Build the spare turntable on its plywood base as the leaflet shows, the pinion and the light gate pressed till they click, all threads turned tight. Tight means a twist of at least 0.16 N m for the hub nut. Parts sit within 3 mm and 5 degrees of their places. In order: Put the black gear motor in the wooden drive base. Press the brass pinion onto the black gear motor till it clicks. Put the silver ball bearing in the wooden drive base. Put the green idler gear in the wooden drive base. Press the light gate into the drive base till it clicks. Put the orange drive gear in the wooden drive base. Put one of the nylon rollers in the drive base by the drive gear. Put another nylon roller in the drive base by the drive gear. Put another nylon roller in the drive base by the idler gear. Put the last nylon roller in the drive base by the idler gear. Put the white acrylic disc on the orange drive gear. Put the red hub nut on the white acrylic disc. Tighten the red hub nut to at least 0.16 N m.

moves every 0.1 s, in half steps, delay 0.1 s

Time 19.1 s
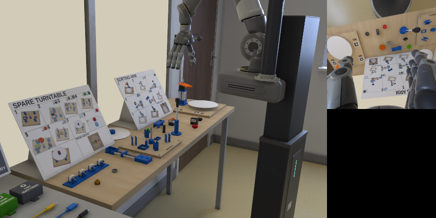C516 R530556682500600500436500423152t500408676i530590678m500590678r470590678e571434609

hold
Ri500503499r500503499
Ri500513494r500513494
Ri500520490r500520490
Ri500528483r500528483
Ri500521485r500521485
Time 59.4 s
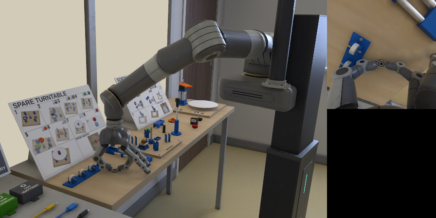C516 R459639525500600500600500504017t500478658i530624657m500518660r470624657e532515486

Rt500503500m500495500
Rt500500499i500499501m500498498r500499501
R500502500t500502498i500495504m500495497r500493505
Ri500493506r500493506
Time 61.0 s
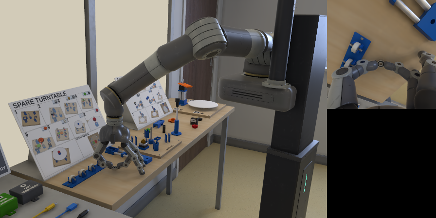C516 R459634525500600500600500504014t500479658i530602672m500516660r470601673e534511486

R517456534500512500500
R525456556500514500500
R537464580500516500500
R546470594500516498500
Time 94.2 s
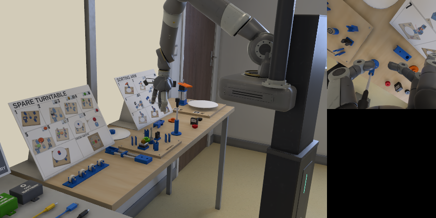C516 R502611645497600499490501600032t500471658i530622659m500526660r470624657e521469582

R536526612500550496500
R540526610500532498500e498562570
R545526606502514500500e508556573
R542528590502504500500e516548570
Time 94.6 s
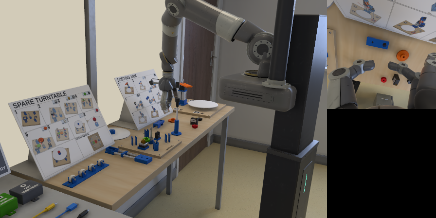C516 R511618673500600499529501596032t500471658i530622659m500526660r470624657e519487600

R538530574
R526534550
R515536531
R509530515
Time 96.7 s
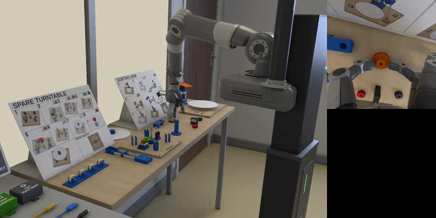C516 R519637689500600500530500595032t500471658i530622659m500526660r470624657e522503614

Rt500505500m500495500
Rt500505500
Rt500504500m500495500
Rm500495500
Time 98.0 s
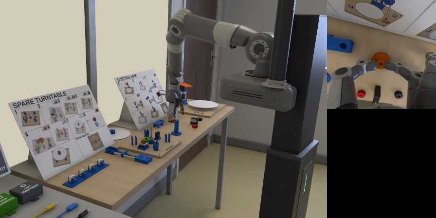C516 R519636689500600500530500595016t500478658i530615664m500517659r470616664e522503614

Rt500505498i500492505m500493497r500492505
Rt500506498i500492505m500492497
R500496500i500493504m500491496r500492505
R500490500t500506497i500492505r500492505
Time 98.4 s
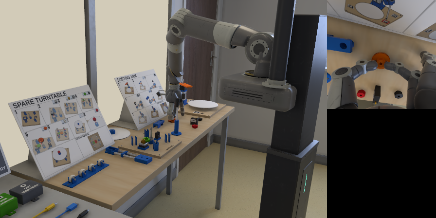C516 R519636689500600500530500595016t500478658i530606671m500517660r470607670e522503614

R500482500t500507497i500492504m500490495r500492505
R500474498i500493504r500493503
R497466494500498500500
R493460485500496500500i500496502r500496502
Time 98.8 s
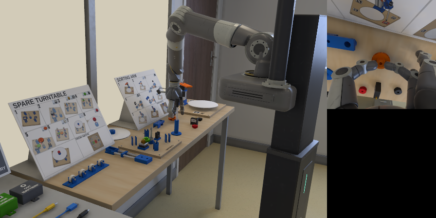C516 R518631688500600500529500596015t500478658i530598675m500517660r470597675e522498612

R485456467500488500500
R473456445500478500500e488450453
R461460422500470500500e483448438
R456464406498466498500
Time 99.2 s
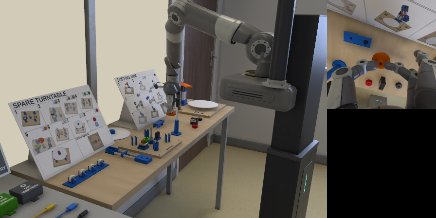C516 R514622679499600500518500598015t500478658i530595676m500517660r470596676e521490606

R453468397498462498500
R453472395498460500500
R457472392498458500500
R462470390498456498500
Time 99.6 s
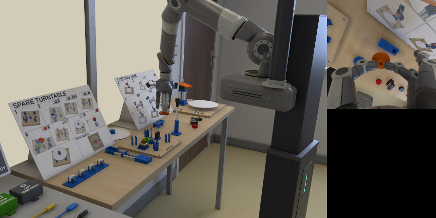C516 R504616656499600500488500599015t500478658i530595676m500517660r470596676e519477591

R466470389498454498500
R472472389498454500500e516452431
R474478387498454500500
R476482385498454500500
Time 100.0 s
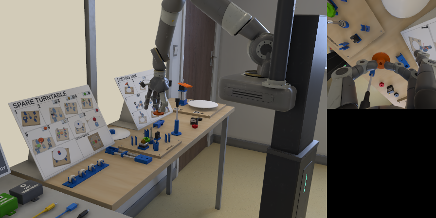C516 R497609628500600500450500587015t500478658i530595676m500517660r470596676e524463572

R478488384498456498500
R480492386498458498500
R483498400498460500500
R485504416498462500500
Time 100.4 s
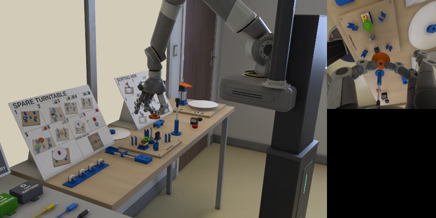C516 R492607604500600499425500566015t500478659i530595676m500517660r470596676e528457561

R488512435498466500500
R492516453498472500500
R496516474500480500500
R497514490500488500500
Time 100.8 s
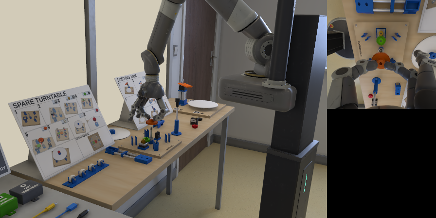C516 R491610593500600499412501548015t500478659i530595676m500517660r470596676e528457558

hold
R500502500
hold
hold
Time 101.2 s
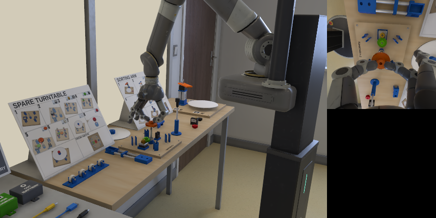C516 R491611592501600499411501546015t500478659i530595676m500517660r470596676e527457558

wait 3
R500502502
R500504502
R500508500
R500510500
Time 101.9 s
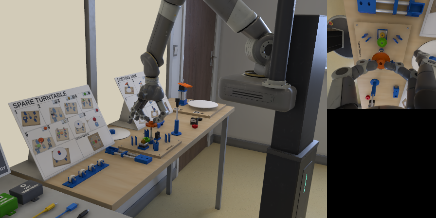C516 R490612593501600499411501546015t500478659i530595676m500517660r470596676e527458558

R500512500
R500512500e490510499
R500510500e490510499
R500510500e494508503
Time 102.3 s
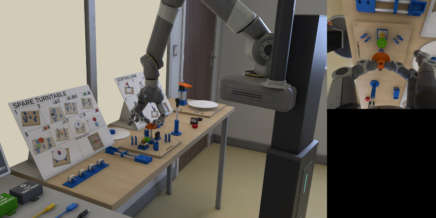C516 R490614593501600499411501546015t500478659i530595676m500517660r470596676e525460559

R502510500e493508505
R500512500e494508503
R500512500
R500510500
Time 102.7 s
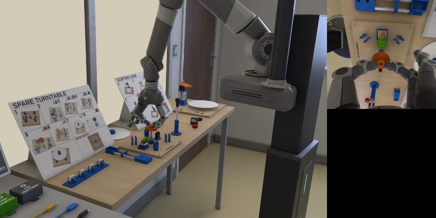C516 R490617593501600499411501546015t500478659i530595676m500517660r470596676e523462560

R500510500
R500510500
R500510500
R500510500
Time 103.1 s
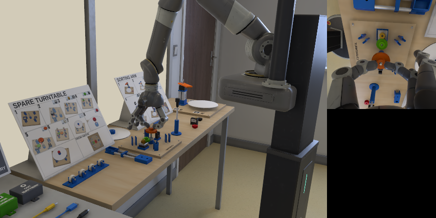C516 R490619593501600499411501546015t500478659i530595676m500517660r470596676e522463560

R500512500
R500512500
R500510500
R500510500
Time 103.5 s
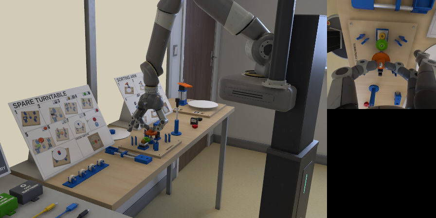C516 R490622593501600499411501546015t500478659i530595676m500517660r470596676e521465562

R500510500
R500512500
R502512500
R502510500
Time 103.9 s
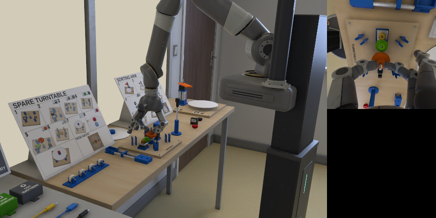C516 R490624593501600499411501546015t500478659i530595676m500517660r470596676e520466562

R500510500
R500510500
R500508500
hold
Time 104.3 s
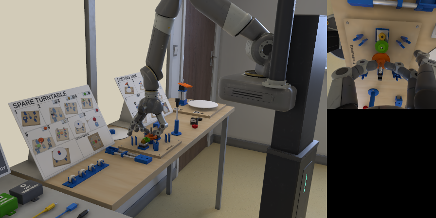C516 R490627593501600499411501546015t500478658i530595676m500517660r470596676e519468564

hold
Rt500503498m500495498
R500502500t500500499m500499500
R500500500t500498500m500501500
Rt500497500m500503500
Rt500496500m500505500
Rt500496500i500511494m500507500r500511494
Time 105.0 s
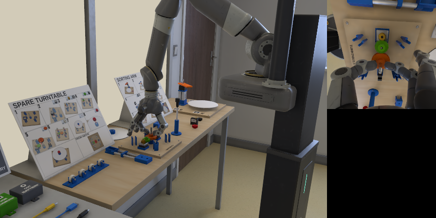C516 R490627593500600499411501546020t500475658i530595676m500519660r470596676e519468563

R502494500i500517491r500517491
R502488500i500517490r500520487
R500478500i500516489r500514490
R500468500i500513490
